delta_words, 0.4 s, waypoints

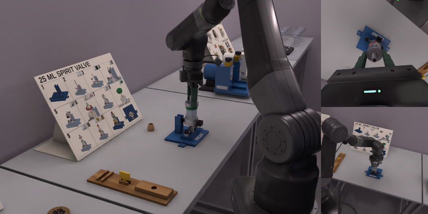R 112 437 1258, 0 100 0, 14 0 -99, 46. Base. Camera 578, 0 34 94, 100 0 0

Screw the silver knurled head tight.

R left 1 cw 48 close 10 B500500500
